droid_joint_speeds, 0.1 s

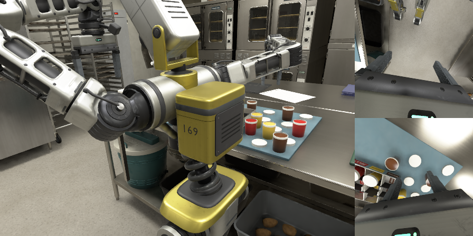R joints 70 126 -71 69 -81 97 -4, 53 -718 183, 0 0 -100, -77 -64 0, 67. L joints 145 38 -94 115 -38 99 -100, 256 114 347, 0 0 -100, 0 100 0, 110. Torso joints 431. Base. Camera -385 469 465, 64 -68 -36, -74 -67 -6

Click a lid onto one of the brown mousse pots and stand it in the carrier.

[0.17, 0.00, -0.42, 0.06, 0.01, -0.30, -0.01, 0.39, -0.01, 0.00, 0.00, 0.00, -0.01, 0.00, -0.01, 0.00, 0.000, 0.000, 0.000, 0.00]
